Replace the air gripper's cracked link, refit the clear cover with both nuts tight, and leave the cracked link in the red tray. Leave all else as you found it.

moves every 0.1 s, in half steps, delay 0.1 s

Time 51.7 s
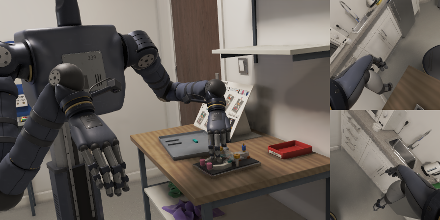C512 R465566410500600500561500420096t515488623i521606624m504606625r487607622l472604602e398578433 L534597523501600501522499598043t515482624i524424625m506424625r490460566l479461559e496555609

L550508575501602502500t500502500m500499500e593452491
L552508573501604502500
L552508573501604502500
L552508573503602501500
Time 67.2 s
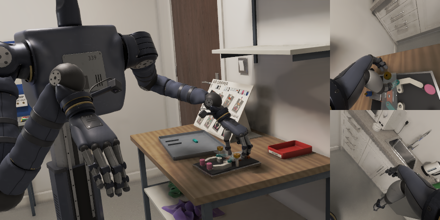C512 R466566410500600500561500420096t515488623i521606624m504606625r487607622l472604602e398578433 L558614562500600501433499574045t515483624i524423626m506424625r490460566l478461559e481538620

L503500501498576501500e532528486
L501498497499578498500e523560470
L501498497499590498500e538568460
L500500500500602500500e571542466
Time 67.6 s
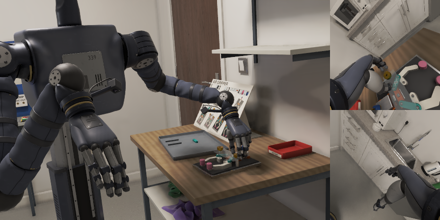C512 R465566410500600500561500420096t515488623i521606624m504606625r487607622l472604602e398578433 L558614562501600500487500599045t515483624i524423626m506424625r490460566l478461559e488548614

L503500501501608502500
L501500502503610501500
L500500500503610501500
L500500500503610501500
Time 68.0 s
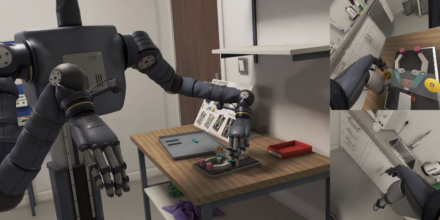C512 R466566410500600500561500420096t515488623i521606624m504606625r487607622l472604602e398578433 L559614561501600499563500578045t515483624i524423626m506424625r490460566l478461559e508546609

L500498500503610501500e598448470
L501498502501608502500t500497500i500503500m500503500
L501500502501598502500t500495500i500505500m500505500e571452469
L499502503500584500500t500495500i500505500m500505500
